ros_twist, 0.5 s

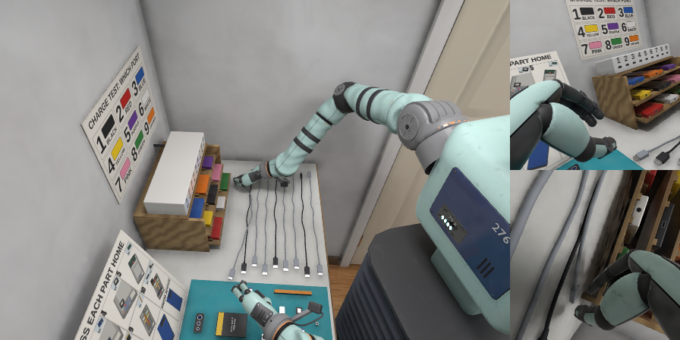R 402 -572 24, 37 -73 -58, 89 46 -1, 11, tips 13 23 104, 13 56 106, 5 37 63. L 449 -99 142, 3 -72 -69, -78 42 -47, 26, tips 13 -20 104, 18 -58 105, 4 -58 105. Base. Camera 505 225 875, -14 -69 -71, -98 19 0

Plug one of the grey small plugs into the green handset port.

right_twist: {linear: {x: 0.005, y: -0.002, z: -0.009}, angular: {x: 0.00, y: -0.02, z: 0.00}}
right_gripper: {position: 0.011}
right_thumb: {thumb_x: 0.000, thumb_y: 0.000, thumb_z: 0.000}
right_index: {index_x: 0.000, index_y: 0.000, index_z: 0.000}
right_middle: {middle_x: 0.000, middle_y: 0.000, middle_z: 0.000}
left_twist: {linear: {x: 0.000, y: 0.000, z: 0.000}, angular: {x: 0.00, y: 0.00, z: 0.00}}
left_gripper: {position: 0.026}
left_thumb: {thumb_x: 0.000, thumb_y: 0.000, thumb_z: 0.000}
left_index: {index_x: 0.000, index_y: 0.000, index_z: 0.000}
left_middle: {middle_x: 0.000, middle_y: 0.000, middle_z: 0.000}
cmd_vel: {linear: {x: 0.000, y: 0.000}, angular: {z: 0.000}}
